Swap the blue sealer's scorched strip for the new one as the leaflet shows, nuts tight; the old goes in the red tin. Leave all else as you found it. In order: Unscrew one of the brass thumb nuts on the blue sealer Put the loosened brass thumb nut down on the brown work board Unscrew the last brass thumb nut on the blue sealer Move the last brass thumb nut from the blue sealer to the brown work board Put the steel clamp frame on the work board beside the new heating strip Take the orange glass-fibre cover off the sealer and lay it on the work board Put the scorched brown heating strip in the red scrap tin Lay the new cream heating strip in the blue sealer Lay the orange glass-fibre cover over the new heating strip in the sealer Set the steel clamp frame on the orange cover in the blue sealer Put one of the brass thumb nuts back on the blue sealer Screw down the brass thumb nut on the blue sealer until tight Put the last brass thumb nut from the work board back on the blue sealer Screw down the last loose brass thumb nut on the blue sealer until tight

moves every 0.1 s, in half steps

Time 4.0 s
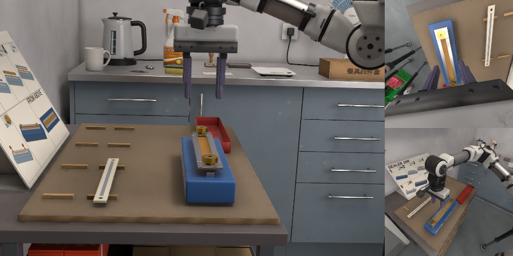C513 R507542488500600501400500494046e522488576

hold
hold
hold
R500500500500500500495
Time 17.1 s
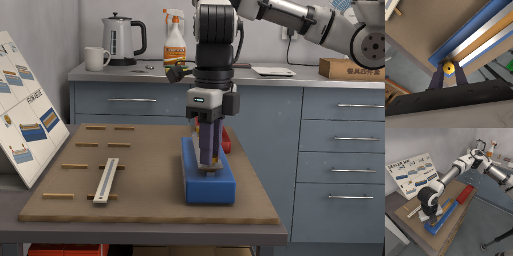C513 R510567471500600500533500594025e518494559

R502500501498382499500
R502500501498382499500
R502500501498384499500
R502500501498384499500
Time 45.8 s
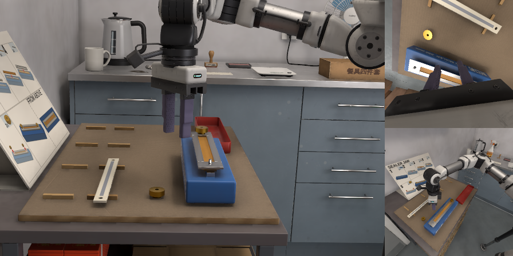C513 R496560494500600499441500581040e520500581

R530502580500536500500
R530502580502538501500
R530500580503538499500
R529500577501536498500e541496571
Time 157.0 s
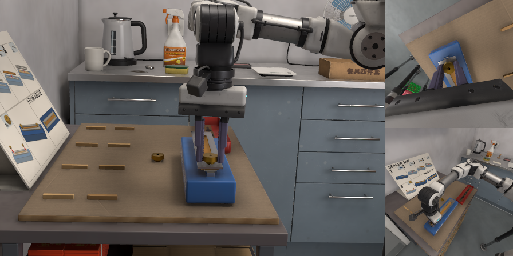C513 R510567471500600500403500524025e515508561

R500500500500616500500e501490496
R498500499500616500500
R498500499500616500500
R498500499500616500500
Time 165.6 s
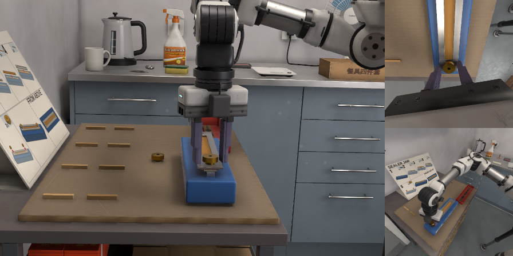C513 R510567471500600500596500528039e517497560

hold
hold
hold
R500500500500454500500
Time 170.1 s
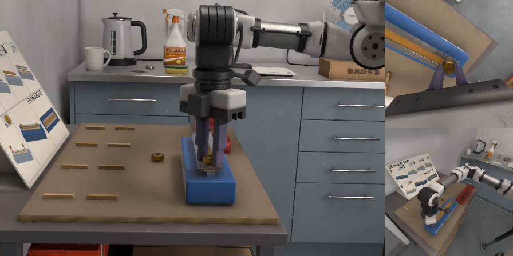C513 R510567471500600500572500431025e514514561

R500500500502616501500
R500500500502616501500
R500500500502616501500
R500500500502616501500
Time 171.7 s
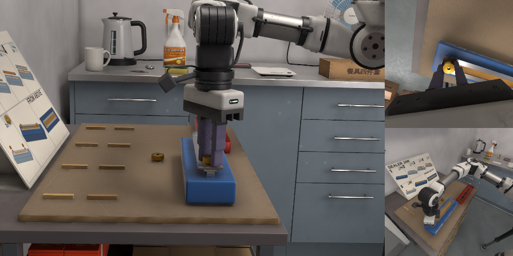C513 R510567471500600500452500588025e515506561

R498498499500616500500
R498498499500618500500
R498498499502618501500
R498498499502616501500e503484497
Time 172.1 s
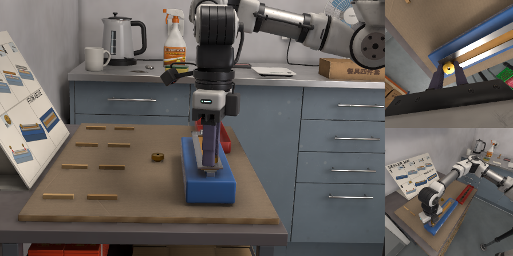C513 R510567471500600500534500594025e516502560

R498498499500616500500
R498498499500618500500
R498498499501612498500
R500500500500486500500
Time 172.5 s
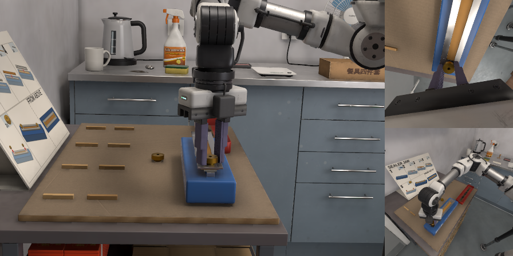C513 R510567471500600500591500541026e517499560

hold
hold
hold
hold
R500500500500496500515
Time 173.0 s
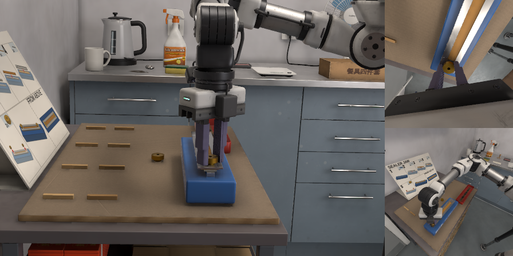C513 R510567471500600500579500561025e516500560

R500500500500496500512
hold
hold
hold
hold
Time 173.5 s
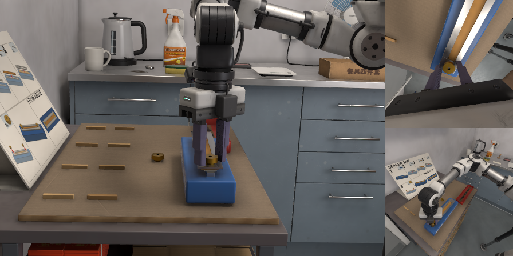C513 R510567471500600500578500562037e516500560

R500500500500494500500
R500500500500462500500
R500500500500422500500
R500500500500400500500
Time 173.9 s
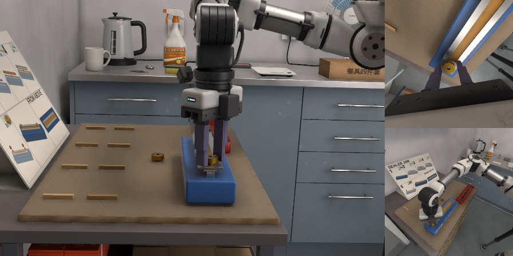C513 R510567471500600500558500581037e516501560

R500502500499396502500
R500500500499396502500
R500500500500394500500
R500500500500394500500
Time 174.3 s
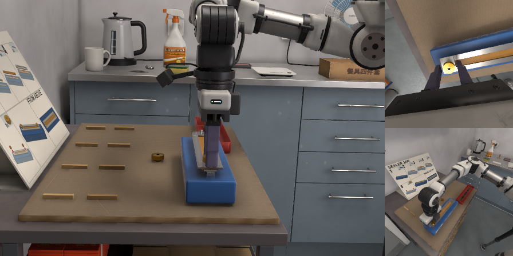C513 R510567471500600500487500599037e516504561

R500502500500394500500
R500500500500396500500e497522503
R500500500500396500500
R500500500500394500500
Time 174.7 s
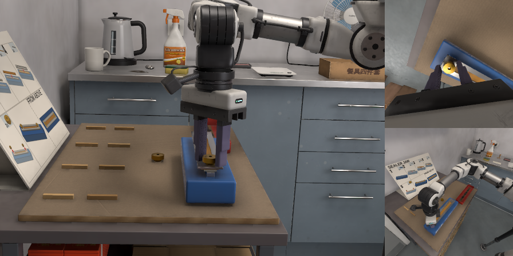C513 R510567471500600500422500563037e515508561

R500500500499394502500
R500500500499394502500
R500498500500400500500
R500486500500434500500
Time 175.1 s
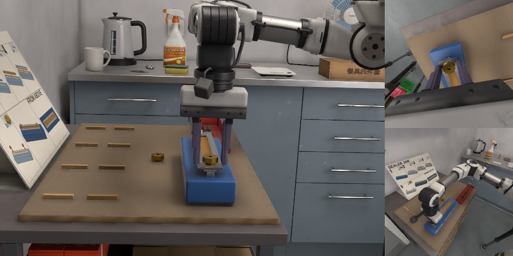C513 R510567471499600500400499493037e515510561

R499474502500472500500
R493466515500484500500
R486466529500478500500
R474476552500468500500
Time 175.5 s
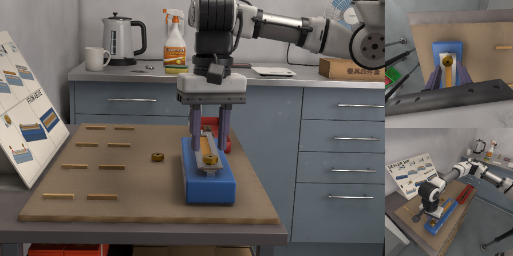C513 R509562473499600500403499476037e515507564

R465490573500464500504
R458498585501464498500
R458500587501464498500
R458502585500462500500
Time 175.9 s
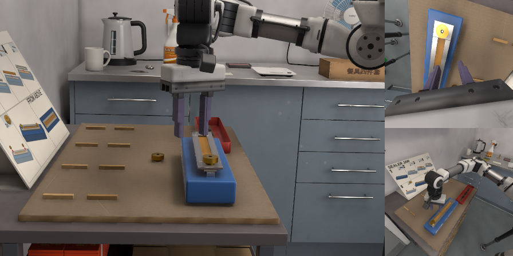C513 R501560490500600500414500449041e518508578

R458502585500462500500
R458500585500462500500
R458500585500464500500
R462502582500462500500e524516555
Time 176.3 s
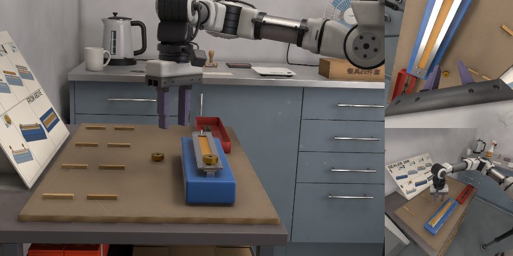C513 R492560508500600499431499428041e522510592

R463508578502462501503
R469524566502462501500
R474538552502464501500
R482552534500466500500
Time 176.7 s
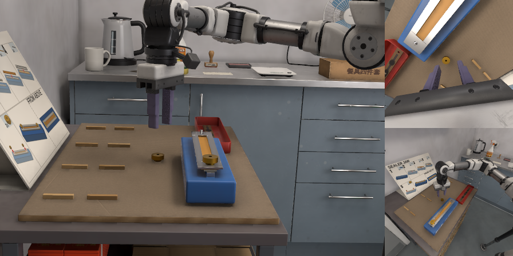C513 R485564522500600500453500412044e526514601

R489558520500468500496
R497550509500476500500
R499536502500484500500
R501518498499492502506
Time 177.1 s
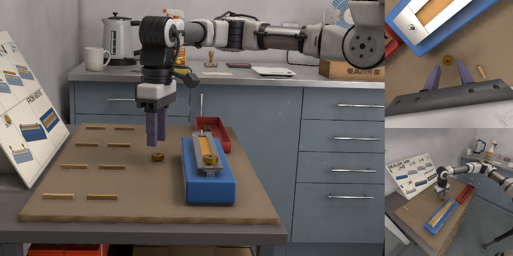C513 R484574525500600500470500405040e527520603

R501506498
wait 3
R500500500
hold
hold
R501512503
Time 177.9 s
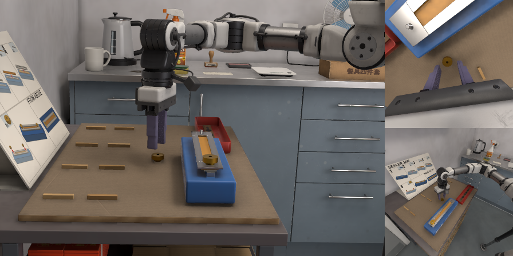C513 R484575525499600500471500404040e527520603

R501522503501500498503
R501528503
R502528501500500500500
R502524501
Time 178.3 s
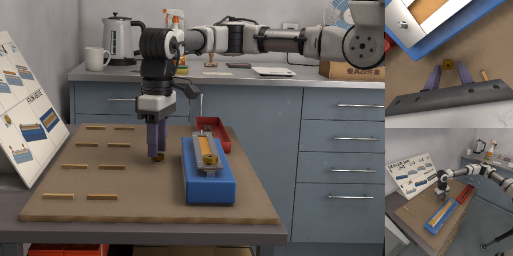C513 R484580525500600500471500404040e528522603

R500518500500500500503
R500510500500500500495
R500504500
hold
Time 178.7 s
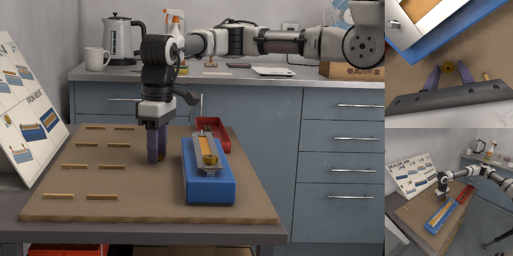C513 R484583525500600500471500404040e528524604

R500500500500500500481
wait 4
R500500500500500500490
hold
hold
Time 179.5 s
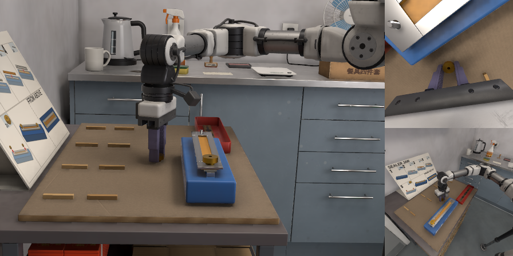C513 R484583525500600500471500404027e528524604

R500488500
R500472500
R500444500
R504422501
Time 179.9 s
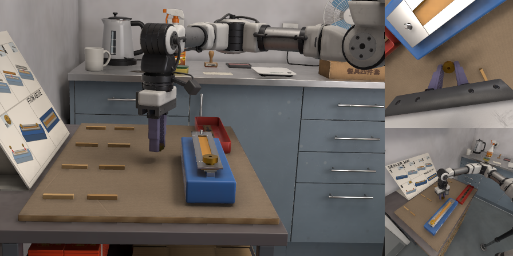C513 R484575525500600500471500404027e528521604

R521410501e504464506
R546414503e512464515
R575442504
R593474506
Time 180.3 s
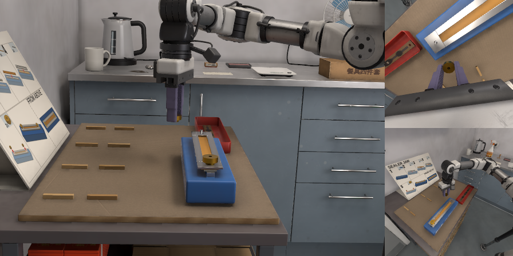C513 R493561526500600500471500404027e530513607

R585498504
R564510503
R535518501
R513522500
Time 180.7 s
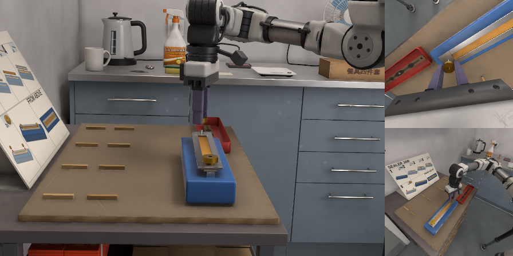C513 R507563527500600500471500404027e534513612

R502516501
hold
hold
hold
R500502500500502500500
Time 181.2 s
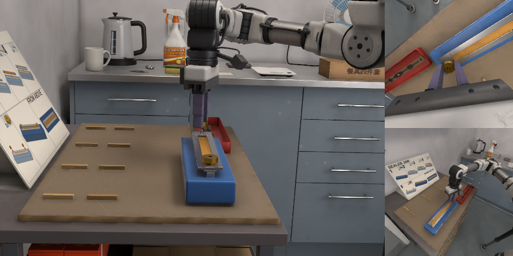C513 R507564527500600500471500404027e534514612

R501504498
R501506498
R501508498
R500510500
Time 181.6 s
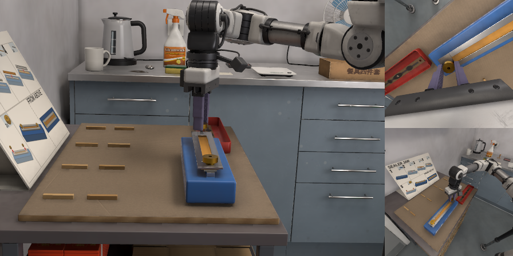C513 R507565526500600500470500405027e534515612

R500508500
R499506502
hold
R500500500
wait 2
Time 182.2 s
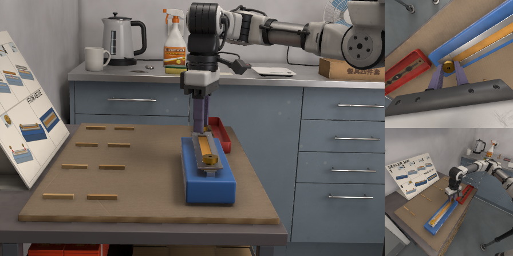C513 R508566526500600500470500405027e534515612

hold
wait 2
R498500499500544500500
R498500499500588500500
R498500499500610500500
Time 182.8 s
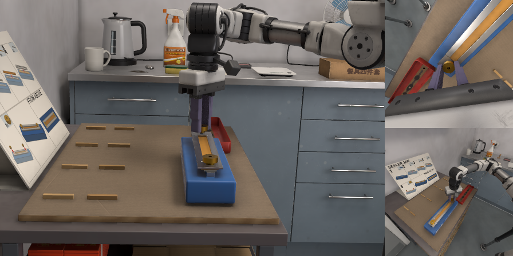C513 R508566527500600500436500424027e534514612

R498500499500612500500
R498500499500612500500
R498500499500610500500
R496500499500610500500e501488498
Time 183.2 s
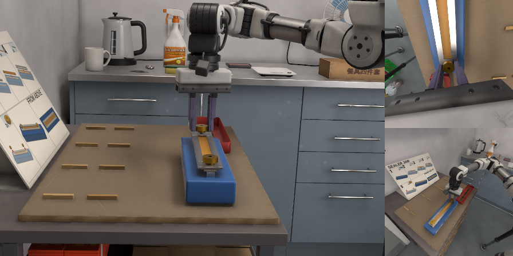C513 R508567527500600500400500492027e534511612

R496500499500612500500
R496500499500612500500
R494500498500612500500
R494498498500612500500
